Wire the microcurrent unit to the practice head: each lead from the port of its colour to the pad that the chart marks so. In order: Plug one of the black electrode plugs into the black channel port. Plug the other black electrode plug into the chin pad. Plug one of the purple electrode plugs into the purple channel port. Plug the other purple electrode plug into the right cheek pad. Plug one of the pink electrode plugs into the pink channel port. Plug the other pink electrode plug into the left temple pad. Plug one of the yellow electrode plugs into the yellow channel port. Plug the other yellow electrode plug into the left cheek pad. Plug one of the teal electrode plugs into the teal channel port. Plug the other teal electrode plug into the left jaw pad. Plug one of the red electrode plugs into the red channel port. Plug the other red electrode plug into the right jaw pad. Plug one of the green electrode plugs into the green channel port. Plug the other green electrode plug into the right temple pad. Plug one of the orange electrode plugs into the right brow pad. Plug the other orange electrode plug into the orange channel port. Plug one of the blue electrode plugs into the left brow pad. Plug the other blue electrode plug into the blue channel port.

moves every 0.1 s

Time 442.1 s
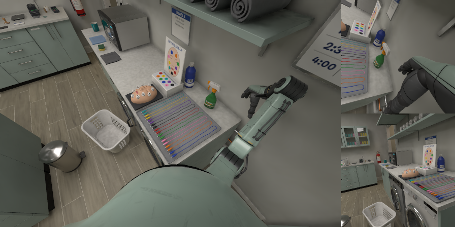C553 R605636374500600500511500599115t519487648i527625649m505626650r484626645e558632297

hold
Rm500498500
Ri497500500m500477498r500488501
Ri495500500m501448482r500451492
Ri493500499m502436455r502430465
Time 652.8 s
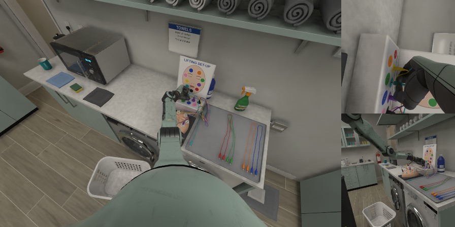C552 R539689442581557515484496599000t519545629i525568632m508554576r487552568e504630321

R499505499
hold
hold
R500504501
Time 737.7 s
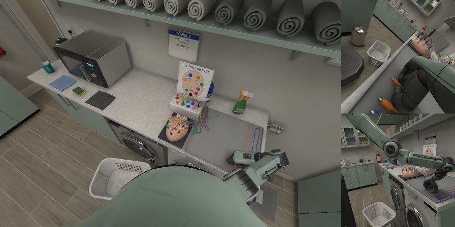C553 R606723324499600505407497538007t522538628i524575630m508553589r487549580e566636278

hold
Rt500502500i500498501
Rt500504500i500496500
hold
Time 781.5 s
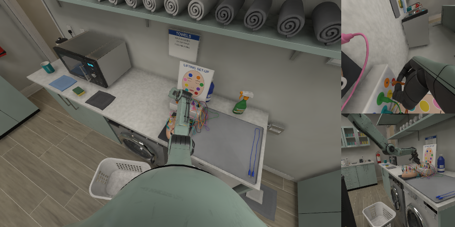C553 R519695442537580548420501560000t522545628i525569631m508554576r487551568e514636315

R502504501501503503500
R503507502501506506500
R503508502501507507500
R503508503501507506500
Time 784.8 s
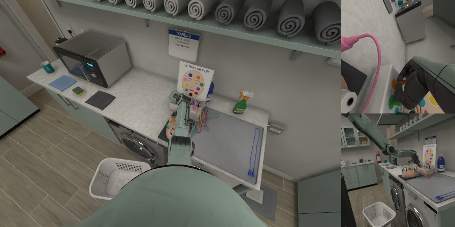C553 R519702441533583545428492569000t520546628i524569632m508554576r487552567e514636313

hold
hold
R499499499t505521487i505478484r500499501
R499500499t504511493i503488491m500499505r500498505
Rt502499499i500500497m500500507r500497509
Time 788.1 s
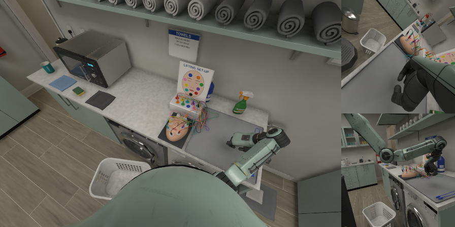C553 R606696337519598508412514546005t522539628i524574630m508552590r487548580e553645277

R534513461493497501500
R534514462494497500500
R533516464494497500500
R527521472495497500500
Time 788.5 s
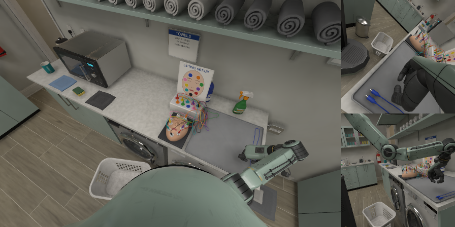C553 R621703320517598500410516540005t522539628i524574630m508552590r487548580e564639275

R520524481496498500500
R511516491
R503505499
hold
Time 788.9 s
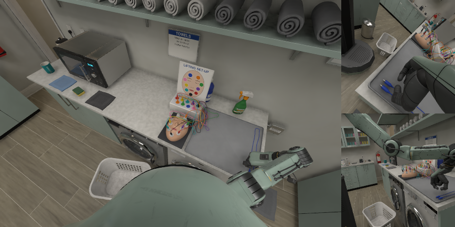C553 R627710315517599497409517538005t522539628i524574630m508552590r487548580e569634275

hold
R500500500
hold
R500502500t500499500i499501500
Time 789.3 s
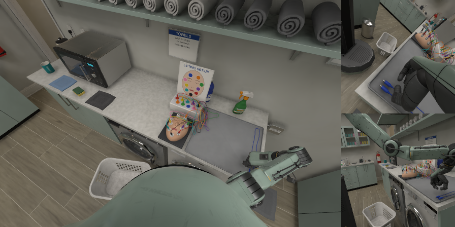C553 R627710315517598496409517538005t522539628i524574630m508552590r487548580e569635275

R499509498
R497516495500501500500i500501500
R497517495
R498516496500501500500
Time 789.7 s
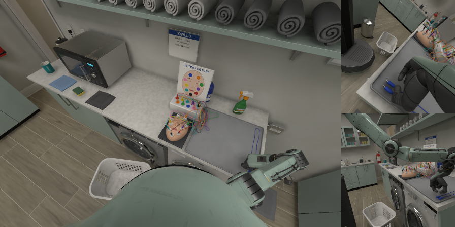C553 R626716313517598496409517539007t522538628i524575630m508552590r487548580e569635274

R500513497
R500511498
R500509500
R499506501
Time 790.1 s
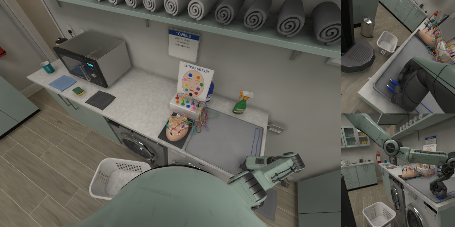C553 R626721313517598496410517539007t522538628i524575630m508552590r487548580e571634275

R496503502
R493503503
R492503504t500499501
R493503504501500502500
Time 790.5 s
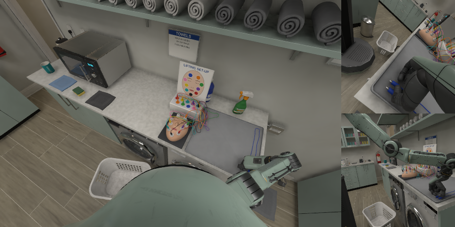C553 R623722314517598496410517539006t522538628i524574630m508552590r487548580e569636275

R493502504501500503500
R494501504502500504500i499502501
R493502504503500505500
R493502503503500506500
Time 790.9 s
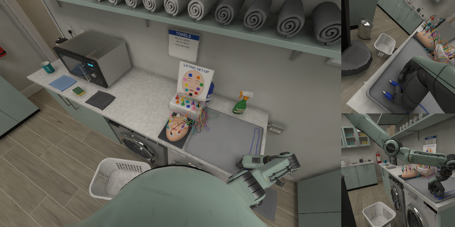C553 R620723316511599499409511540007t522537629i524574630m508552590r487548580e570634276

R493503504503500506500
R494503504502500506500
R495504502i499501501
Rt500501500
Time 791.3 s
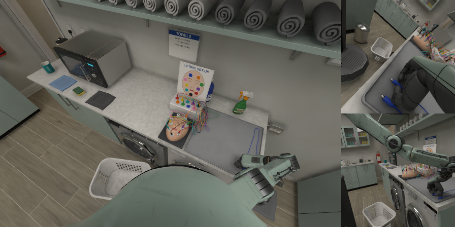C553 R618723317504600502408503540007t522537629i524574630m508552590r487548580e575629277

Ri499502502
Ri499503502
hold
Rt500503500i500499502
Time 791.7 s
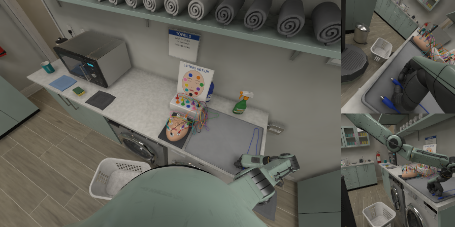C553 R618723317503600502408502540006t522538629i524574630m508552590r487548580e575629277

Rt500505500i500496501
hold
Rt500504500i500496501
Ri500496501
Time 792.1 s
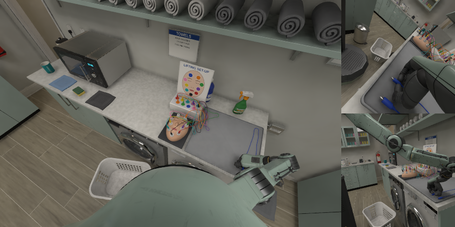C553 R617723317503600502408502540000t522543629i524571630m508552589r487548580e575629277

Rt500499499i500500501
Rt500501498i500499499m500500498r500501498
Rt501503497i500498498m500500496r500500496
R500501499501500500500i500498499
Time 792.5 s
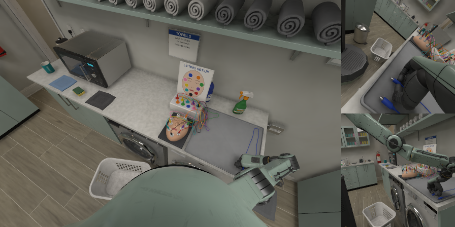C553 R617723317503600502408502540000t522543628i525570629m508552587r487549578e575629277

R500497499t501504499i500497500m500500496r500500496
R501493500m500500496r500500497
R500490500m500500496r500500497
R500489500i501496499m500500496r500501497
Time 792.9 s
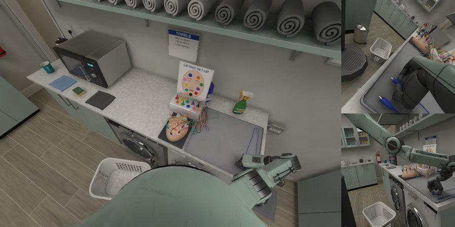C553 R617721317503600503408502540000t522543628i524569630m508552582r487548574e573631276

R500489500m500500496r500501497
R499491500m500500496r500501497
Rt500504498m500500497r500501497
hold
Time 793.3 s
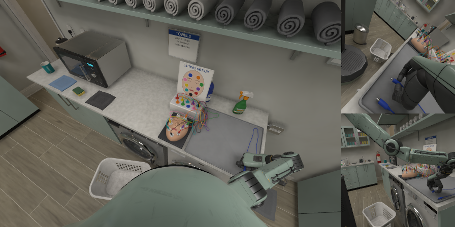C553 R617717317503600503408502540000t522543628i525569630m508553577r487550570e571634275

Ri500496498m500501498r500501498
hold
R497497504t501509496i501492496m500501501r500501500
R490490511502501498500t503516492i503486492m500500502r500500502
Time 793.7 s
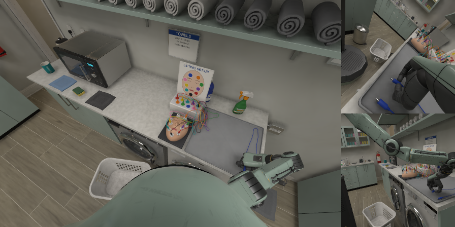C553 R617717318503600503408502540000t522544628i524568630m508553576r487551568e570634275

R483485517503501497500t504521488i504481488r500500501
R476482523504500497500m500500499
R472480528506500497500t503519489i503480487r500501499
R469480532506500497500r500501498
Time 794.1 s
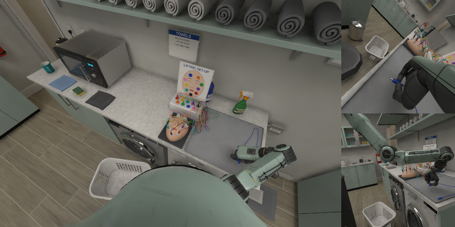C553 R608709328508599509409504541000t522546627i525568630m508554577r487551569e558644274

R467480534506500496500t504519490
R466480535507501496500
R466480535507501497500
R466480535507500497500
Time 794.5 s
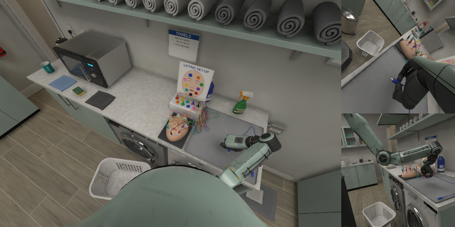C553 R593699343515597518410506542000t522546628i525568630m508554576r487552567e545650275

R465481536507500496500
R465482536507500496500
R466483535507500496500
R466483535507501496500
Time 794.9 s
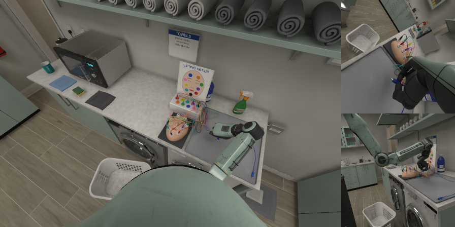C553 R578691360522594527410508543000t522546628i525568630m508554576r487552567e536653276

R465483536507501497500
R465484536507500497500
R465485535507500496500
R465486535507500496500
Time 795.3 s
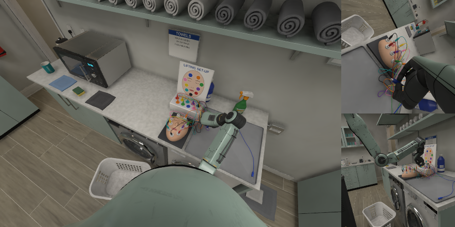C553 R563684376527589536411509545000t522546628i525568630m508554576r487552567e529654279

R465486536507500496500
R465487537508500496500
R464489537508500496500
R463490536507500496500
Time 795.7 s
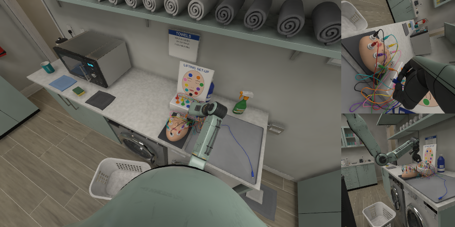C553 R547678393533583545412510546000t522546628i525568630m508554576r487552567e523653284

R464492536507501496500
R463496537507501496500
R462500537507500496500
R465511532507500496500
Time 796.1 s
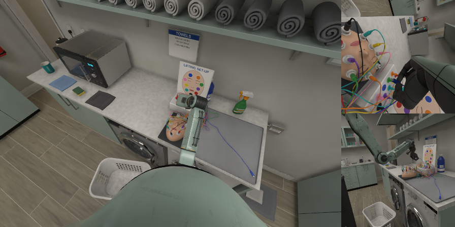C553 R530675409539576552413511548000t522546628i525568630m508554576r487552567e517652290

R471525524507500495500
R480535513506500496500
R492540500504500498500t504518491i504479486
R501533494
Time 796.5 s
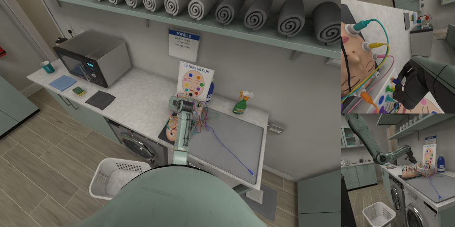C553 R521689416543570557414512550000t522546628i525568630m508554576r487552567e512653287

R503517495501499500500
hold
hold
hold
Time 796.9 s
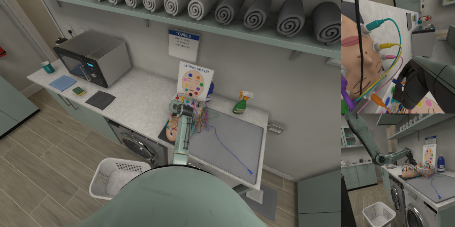C553 R522693415543569558414512549000t522545628i524568630m508554576r487552567e512654286

R500500500
hold
R500501500
R499506499
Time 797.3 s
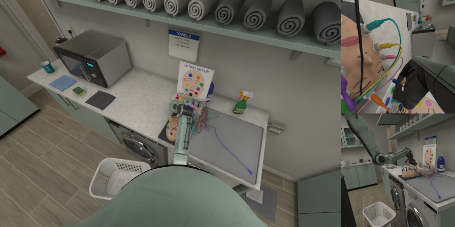C553 R522693415543569558414512549000t522545628i524568630m508554576r487552567e512654286

R498511498
R498511497
R499508497
R500504497
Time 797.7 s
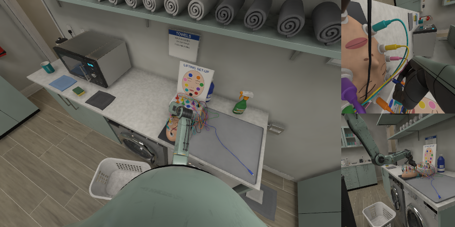C553 R521697414543569558414512550000t522545628i524568630m508554576r487552567e512655284

R500504495
R500504494500500500500
R500502495t503520488i504480487
R498502494
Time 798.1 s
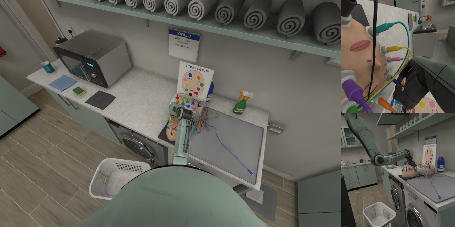C553 R521697413543569558414511550000t522546628i525568630m508554576r487552567e512655283

R496502492
R495502490
R495501489
R495501488
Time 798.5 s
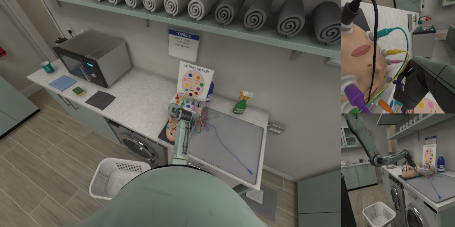C553 R519696411543569559414511550000t520546628i525569631m508554576r487552567e511656280

R496501489
R499501495499500500500
R501502501t505521488i504478486
hold
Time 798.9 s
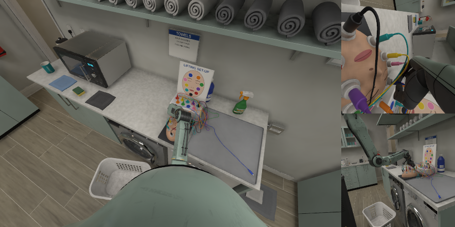C553 R519696410543569558414511550000t520546628i525569632m508554576r487552567e511656279

R500502499
R500502498
hold
hold
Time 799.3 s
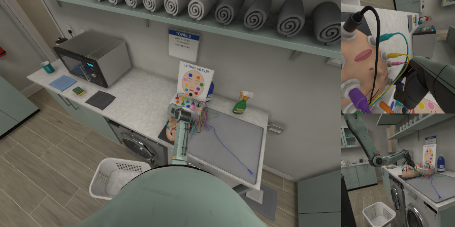C553 R519696409543569558414511550000t519546628i524569632m508554576r487552567e511657279

Rt506523486i505476484
hold
R500505498i505476483
R500508497
R500510496
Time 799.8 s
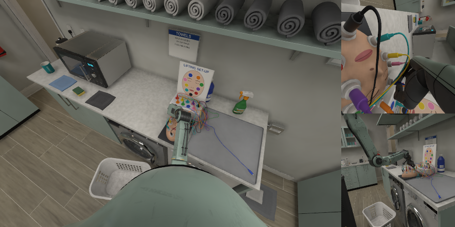C553 R519697409543569558414511550000t519546628i525569632m508554576r487552567e510657279

R500512496
R500513496
R500515496
hold
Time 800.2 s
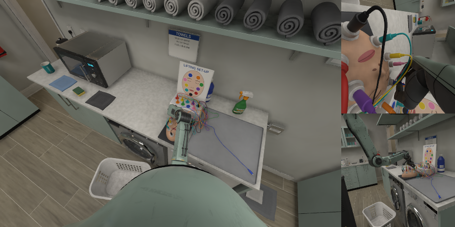C552 R519698410542569559414510550000t518546628i524569632m508554576r487552567e510657279

R500514496
hold
hold
R500507498
R500501499
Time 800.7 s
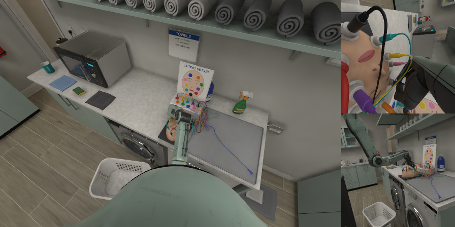C552 R519698410542569559414510550000t519546628i524569632m508554576r487552567e511657279

R500499500
R500498500
hold
R500498499
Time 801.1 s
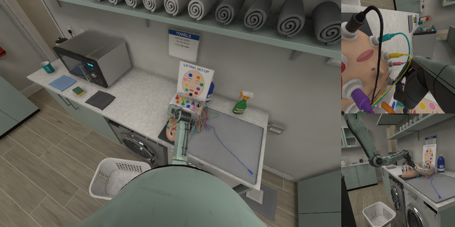C553 R519697409543570558414511550000t520546628i525569632m508554576r487552567e510657279

hold
hold
hold
hold
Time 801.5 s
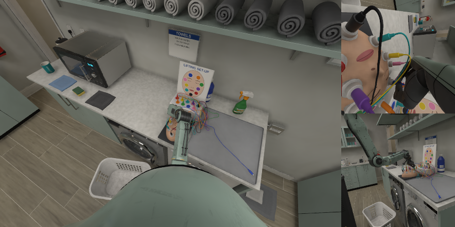C553 R519697409543569558414511550000t520546629i525569632m508554576r487552567e510657279

hold
hold
R500500499
R500501499t505519488i504479486m500500501r500499502
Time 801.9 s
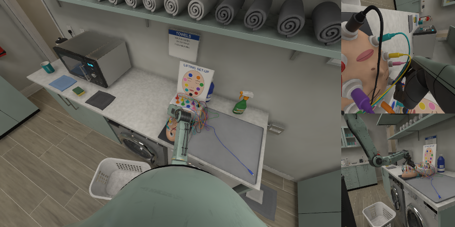C553 R519697409543569558414511550000t520546629i525569632m508554576r487552567e510657279

Rt503508495i501490493m500499507r500498506
R500499499t502496499i499501497m500500507r500498509
R499488502t502493500i500504498m500498510r500500508
R500474504500501500500t502493500i500505499m500500504r500499506
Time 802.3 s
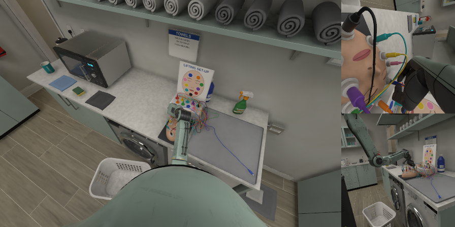C553 R519694410543569558414511550001t522541628i524572630m508552586r487550577e510656279

R507468499500506503500t501495501m500500503r500499504
R516470490501511506500t500499501i500501501m500500503
R525480480501514508500m500500503
R532490474501516508500
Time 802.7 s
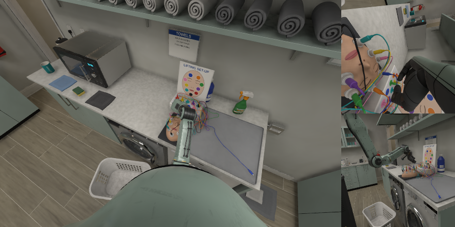C553 R527683403545573551423503564005t522539629i524574631m508552589r487549580e511657277

R534497471501517508500
R533499471501517508500
R533501471501516508500
R533503470501516508500
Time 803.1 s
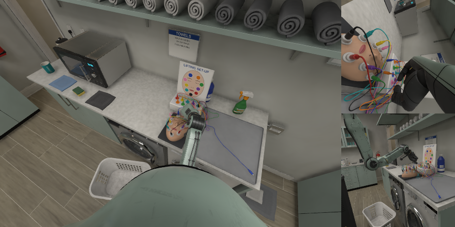C553 R542683390547578541442492581005t522539629i524574631m508552589r487549580e512660266

R533505470501517507500
R533505470501517507500
R533505470501516508500
R533506471501516508500
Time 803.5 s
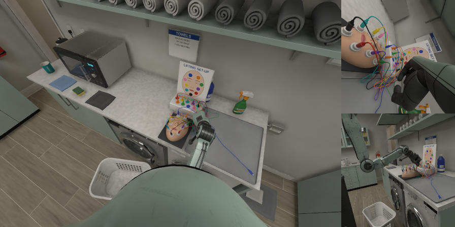C553 R557685376545584531466484593005t522539629i524574631m508552589r487549580e511661257

R533506471501517507500
R533507470501517507500
R533507470501516507500
R533507470501516508500
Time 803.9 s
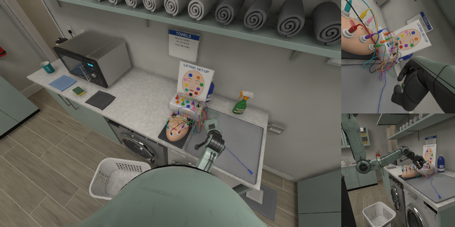C553 R572688362541589522492480598005t522539629i524574631m508552589r487549580e509662251

R532508470500517508500
R533508471500517507500
R533508471501516507500
R533509470501516508500
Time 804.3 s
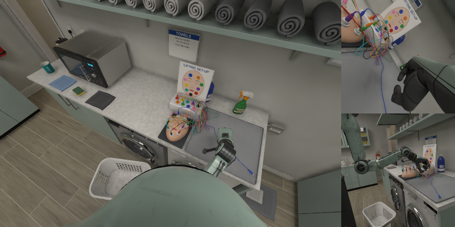C553 R586692349534593514519479596005t522539629i524574631m508552589r487549580e508662249

R533509470500516508500
R533509470500516508500
R533509470501517508500
R533510470501517507500
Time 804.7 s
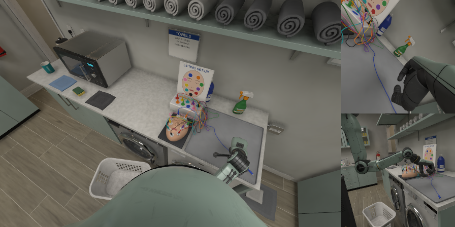C553 R601696335524597508546481587005t522539629i524574631m508552589r487549580e510662250

R533510470500516507500
R533510470500516508500
R533510470501516508500
R533511470501516507500
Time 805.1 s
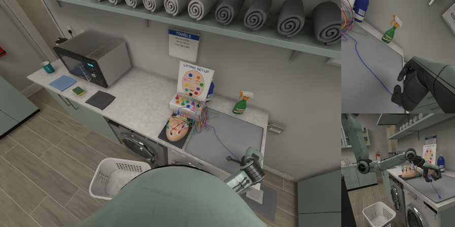C553 R615701321512599506567487573005t522539629i524574631m508552589r487549580e515661252

R533512470500516508500
R532512471500516508500
R528515475500514506500
R521517480500512505500
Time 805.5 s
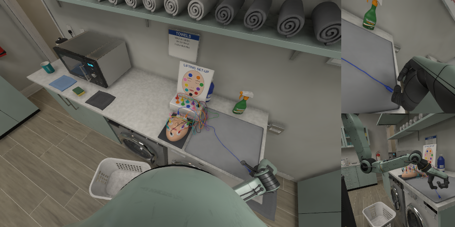C553 R628708309502600505583495556005t522539629i524574631m508552589r487549580e523660254

R511512490500507503500
R503505498
hold
hold
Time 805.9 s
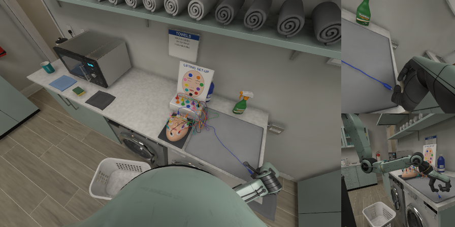C553 R629710307500600505585497552005t522539629i524574631m508552589r487549580e526660254

hold
hold
R498511504t500499500i499501500
R496521509500499500500
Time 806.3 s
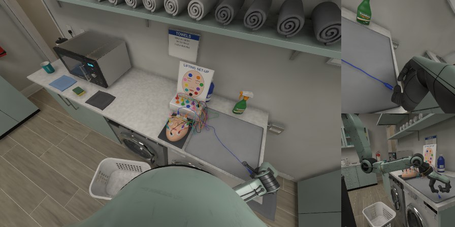C553 R629713309500600505585497552006t522539629i524574631m508552589r487549580e525660254

R495524510
R495521509500499499500
R497517505
R499512501
